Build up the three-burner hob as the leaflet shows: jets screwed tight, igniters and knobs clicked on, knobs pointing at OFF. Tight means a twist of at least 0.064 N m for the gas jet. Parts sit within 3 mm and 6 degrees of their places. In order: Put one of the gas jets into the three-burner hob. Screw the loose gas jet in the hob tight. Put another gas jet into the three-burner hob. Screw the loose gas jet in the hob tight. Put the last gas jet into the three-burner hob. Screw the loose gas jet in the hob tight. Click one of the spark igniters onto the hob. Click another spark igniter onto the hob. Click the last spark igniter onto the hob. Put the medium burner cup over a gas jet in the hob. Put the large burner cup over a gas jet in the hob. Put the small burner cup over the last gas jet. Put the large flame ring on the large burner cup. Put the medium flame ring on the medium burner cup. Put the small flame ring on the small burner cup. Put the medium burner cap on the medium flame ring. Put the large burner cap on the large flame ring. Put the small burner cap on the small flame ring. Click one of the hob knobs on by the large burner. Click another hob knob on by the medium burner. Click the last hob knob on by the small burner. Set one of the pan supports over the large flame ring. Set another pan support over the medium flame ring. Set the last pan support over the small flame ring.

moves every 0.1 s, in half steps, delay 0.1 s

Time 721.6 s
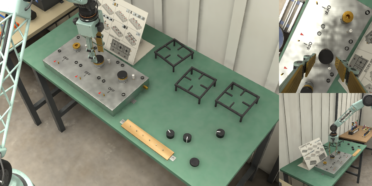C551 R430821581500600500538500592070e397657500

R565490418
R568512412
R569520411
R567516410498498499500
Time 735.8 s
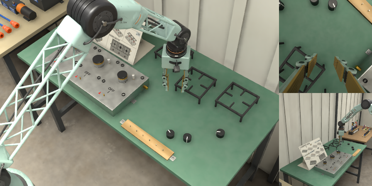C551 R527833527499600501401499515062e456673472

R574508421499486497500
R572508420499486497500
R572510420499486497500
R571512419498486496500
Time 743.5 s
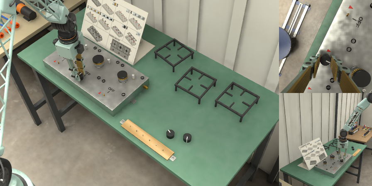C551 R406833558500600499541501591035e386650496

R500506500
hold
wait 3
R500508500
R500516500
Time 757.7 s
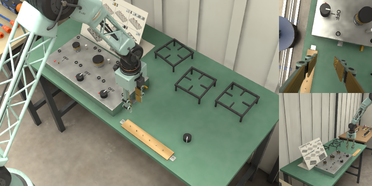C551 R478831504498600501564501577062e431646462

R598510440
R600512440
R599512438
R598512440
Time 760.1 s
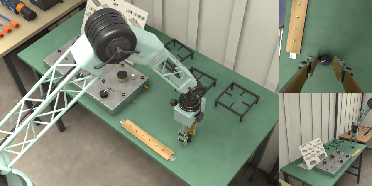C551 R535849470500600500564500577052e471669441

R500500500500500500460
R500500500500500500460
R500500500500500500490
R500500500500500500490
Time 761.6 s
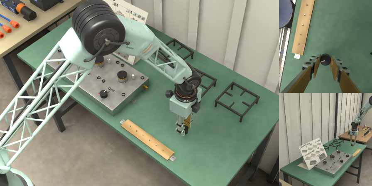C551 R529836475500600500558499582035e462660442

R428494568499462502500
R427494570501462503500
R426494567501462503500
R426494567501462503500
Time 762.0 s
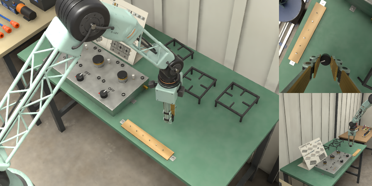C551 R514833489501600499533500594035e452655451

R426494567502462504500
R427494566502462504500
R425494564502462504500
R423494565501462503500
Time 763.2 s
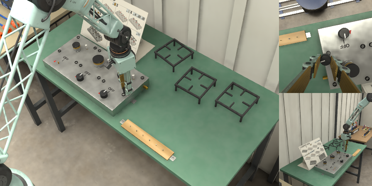C551 R464829530501600499450501587035e421649476

R421494560502462504500
R421494557502464504500
R418494558501464503500
R418494558502462501500
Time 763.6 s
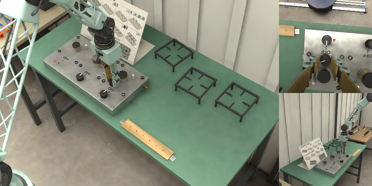C551 R447828543501600499428501569035e410648483

R419494556502462501500
R420494554501462503500
R417494555502462504500
R417494555502462504500
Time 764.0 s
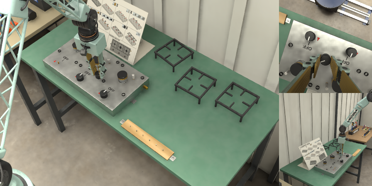C551 R429826555501600499411502546035e398648490

R417494552501464503500
R417494552501464503500
R415494554501462503500
R415494551503462502500
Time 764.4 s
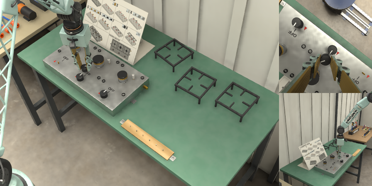C551 R411825566501600499402501519035e387650495

R415494551503462502500
R416492549501462503500
R415494551501462503500
R416498549501464503500
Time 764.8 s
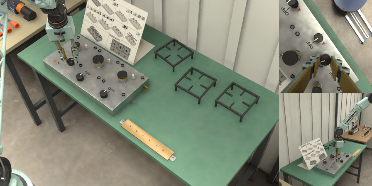C551 R393823577501600499401501490035e376651500

R422508544503466502500
R436522536503470502500
R460534523502482504500
R482540510
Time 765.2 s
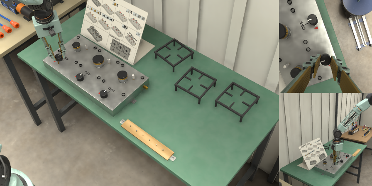C551 R376825587501600499406501465035e366656506

R496528502
hold
hold
hold
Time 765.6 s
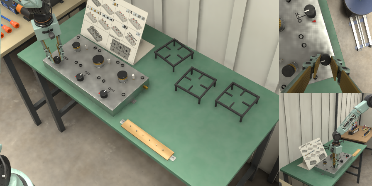C551 R373830588500600500407500463035e366659509

R503508499
R503512499499500497500
R502516501
R500512500
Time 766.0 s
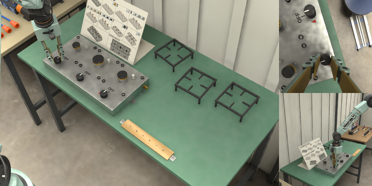C551 R374832588500600500407500463036e366659509

R500512500
R500510500
R500508500
hold
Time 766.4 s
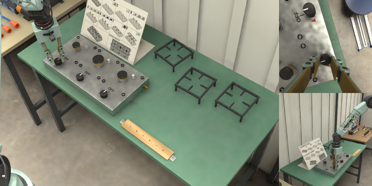C551 R374834588501600500407501463035e365661511

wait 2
R500510500
R500516500
R500522500
R500526500
R500528500
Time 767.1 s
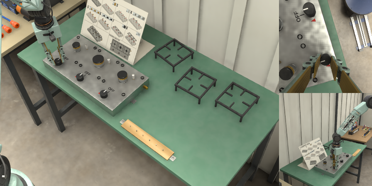C551 R374834588501600500407501463035e366661511

hold
R501518498
R501512498
R501504498
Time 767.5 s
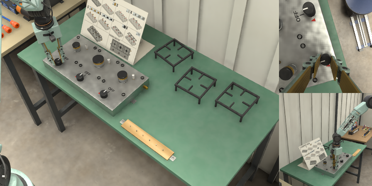C551 R374835588501600500407501463035e366661511

R500498500
R500496500
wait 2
R501496498500500500514
hold
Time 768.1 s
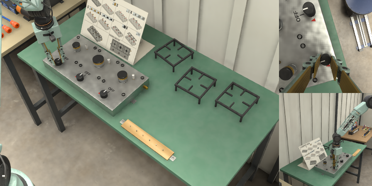C551 R374835588501600500407500463035e366661511

hold
hold
R500486500
R502458501
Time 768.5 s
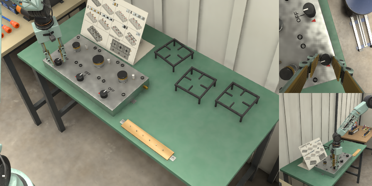C551 R374834588501600500407500463050e366661511

R521440492500500500540
R552444480500498500540
R581462467499496502540
R594482461499494502540
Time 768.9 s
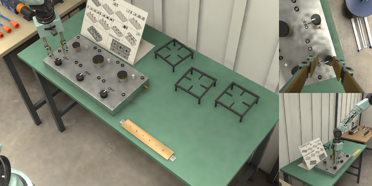C551 R381823585501600500408501462056e368654504

R601498461500494500540
R603504462498494499540
R604502465498494499540
R605500470498494499540
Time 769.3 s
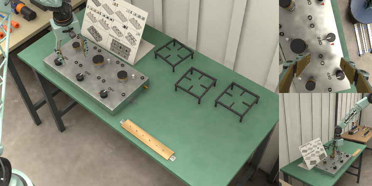C551 R403822577499600501410500457113e381651499

R606500473499494497540
R607502479498494496540
R608502481498496496527
R609504487499496497500
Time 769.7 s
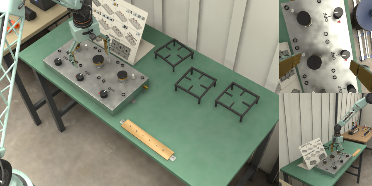C551 R426822572499600500412499453170e394652495

R610504492499494497500
R610502497499494497500
R610502504500494496500
R610502509500494496500
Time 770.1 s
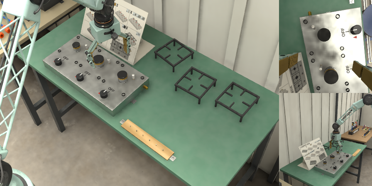C551 R449822570498600500414498449176e408657494

R608502515500494496500
R608502519500496496500
R606502525502496497500
R606502530502494497500
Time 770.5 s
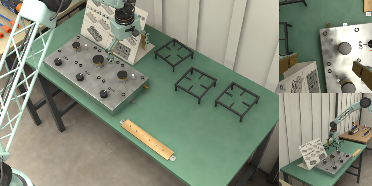C551 R473822573498600499416498446176e421665495

R604504533502494497500
R601502541502494497500
R601504546502494497500
R599504549503494495500
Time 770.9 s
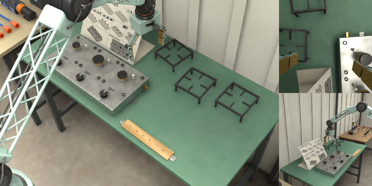C551 R495822581498600499419498442176e434678498

R598504551503494495500
R596504554503494495500
R587514553503494495500
R577526547503496495500
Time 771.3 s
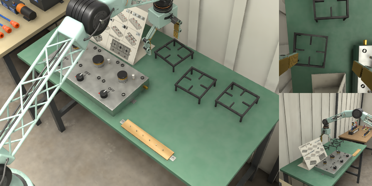C551 R516823591498600499422498438176e445699504

R562540540503496495500
R544556532
R525562520
R512558512
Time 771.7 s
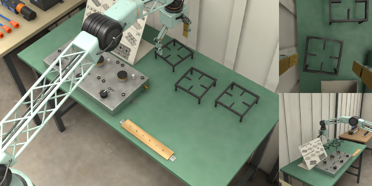C551 R528832598499600499423498436176e454724509

R505542508
R501520506
hold
hold
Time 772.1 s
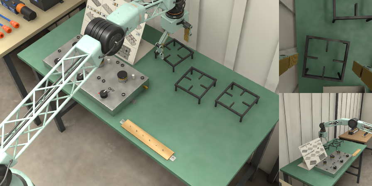C551 R529839599500600500423500436176e455731511

hold
hold
R499516502
R501532503
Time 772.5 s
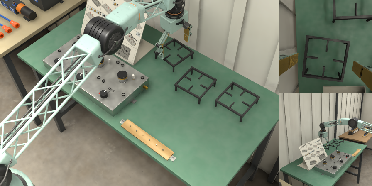C551 R529839599500600500423500436176e455730511

R502538501
R500528500
R500514500
hold
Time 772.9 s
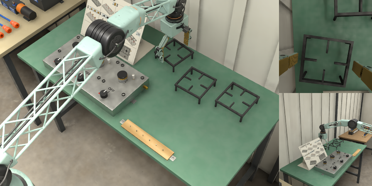C551 R529846599500600500423500436176e455734511

hold
R500498500500500500460
R500500500500500500460
R500500500500500500460
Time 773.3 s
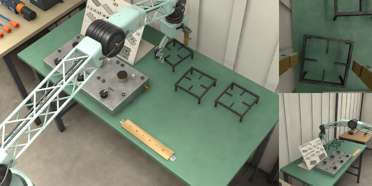C551 R529846599500600500423500436168e455734511

R500500500500500500460
R500500500500500500490
R500500500500500500490
R500500500500500500490
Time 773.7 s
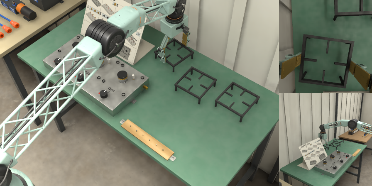C551 R529846599500600500423500436151e455734511

hold
hold
hold
hold
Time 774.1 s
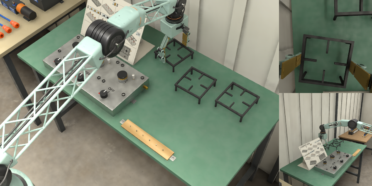C551 R529846599500600500423500436151e455734511

hold
hold
hold
hold
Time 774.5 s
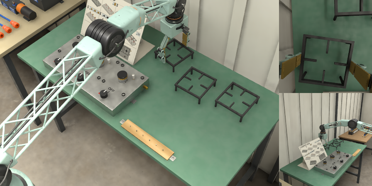C551 R529847599500600500423500436151e455734511

hold
R496474495
R490450489
R473446474
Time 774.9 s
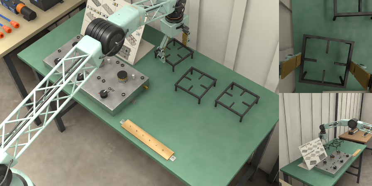C551 R528844599500600500423500436150e455732511

R458458458500498500500
R445466445
R436466435499496502500
R428470430
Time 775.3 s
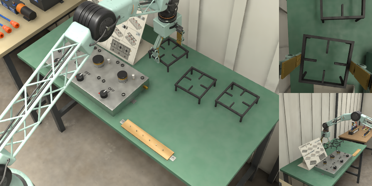C551 R519836590502600502424503435150e450708506

R422470429495496504500
R419468434
R416470442494496506500
R411468450
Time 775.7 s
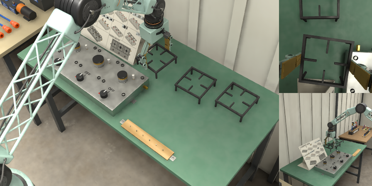C551 R502831575502600502426503433150e440683497

R406466461495496504500
R403466471
R400468483495496504500
R398468494495496504500
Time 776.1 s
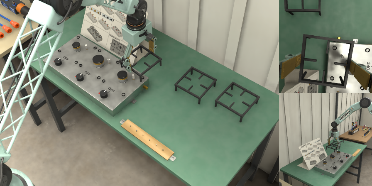C551 R482824566502600502427502431150e429666491

R397468507495496504500
R399470520496496502500
R401472528498496503500
R404472538498496503500
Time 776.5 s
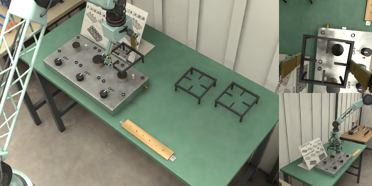C551 R460818568502600500429502429150e415657491

R406474543498496503500
R411484549
R418498546501496503500
R431516540
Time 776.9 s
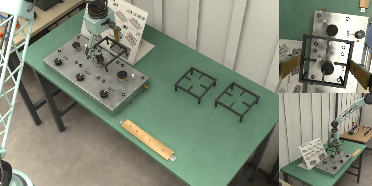C551 R440814577501600499431500428150e403654494

R447534529
R463546522501498503500
R478550512
R489548507
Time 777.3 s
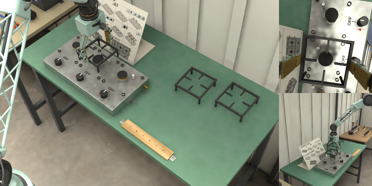C551 R430822582501600499432500426150e397658500

R495542504
R498532503
R498514499
hold
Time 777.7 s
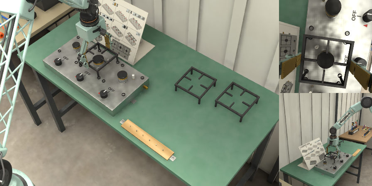C551 R429831583500600499432500426150e398663505

R500496500
hold
R502500501
R500504500
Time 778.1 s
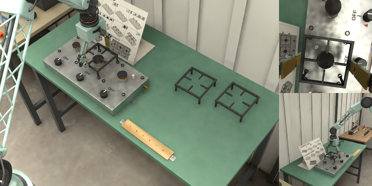C551 R429831583500600500432500426150e398663505

R500506500
R500506500503500499500
R500504500
hold
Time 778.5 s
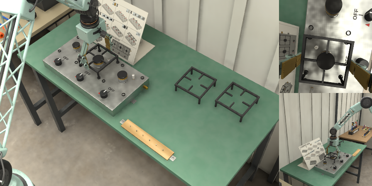C551 R429833583500600500432501426150e398664506

hold
R500502500500500500510
hold
hold
hold
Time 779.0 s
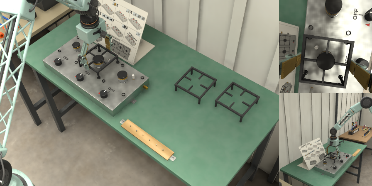C551 R429833583500600500432501426151e399664506

hold
hold
R500488500
R503462499
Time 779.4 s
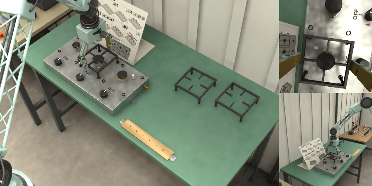C551 R429833583500600500432500426161e399664506

R519446493500500500515
R553456479
R584480467
R601498458
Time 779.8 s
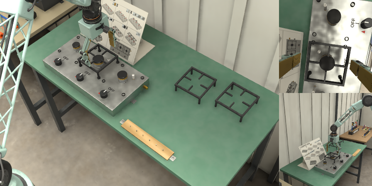C551 R436824580501600501432501426169e400659501

R603506458
R603510458
R603510458
R602508459
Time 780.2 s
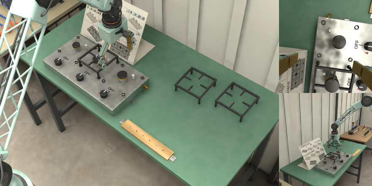C551 R458825571499600501432500426176e413661496

R602506459
R602508457
R603510458
R603510458
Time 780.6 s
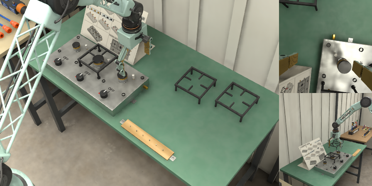C551 R480827562499600501432500426176e427664491

R602508459
R602508457
R602508459
R602508459
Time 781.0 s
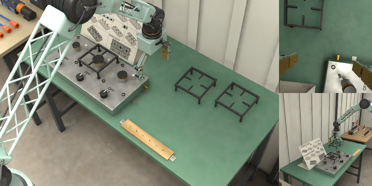C551 R503829553499600500432500426176e440670486

R601508458
R603510458
R603508458499502497500
R603510458
